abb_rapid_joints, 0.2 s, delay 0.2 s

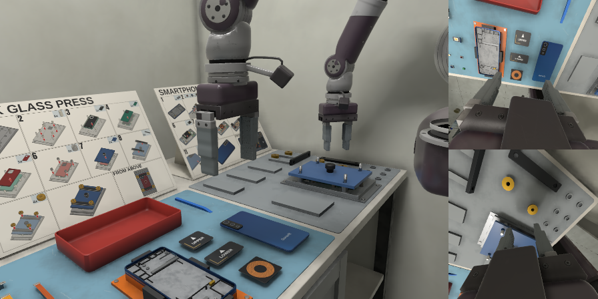R joints 2 15 44 95 0 27 46, 404 -201 86, -1 0 -100, -74 -68 1, 44. L joints 21 17 10 119 1 32 -21, 370 307 174, 1 0 -100, 2 -100 0, 88. Torso joints 802. Base. Camera 38 686 322, 65 -72 -25, -75 -66 -4
T_ROB_R: MoveAbsJ [1.9,14.8,44.1,94.8,-0.5,27.1,45.9], vmax, fine, tool0;
T_ROB_R: g_MoveTo 44.1;
T_ROB_L: MoveAbsJ [21.2,17.4,10.3,119.5,0.5,32.3,-20.5], vmax, fine, tool0;
T_ROB_L: g_MoveTo 88.3;
Set_torso [801.6];
Set_base [0.0,0.0,0.0];

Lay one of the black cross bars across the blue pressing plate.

T_ROB_R: MoveAbsJ [13.6,23.5,41.6,87.4,-6.0,27.0,1.4], vmax, fine, tool0;
T_ROB_L: MoveAbsJ [21.2,17.3,10.3,119.6,0.4,32.3,-20.5], vmax, fine, tool0;
Set_base [0.1,-0.2,0.0];
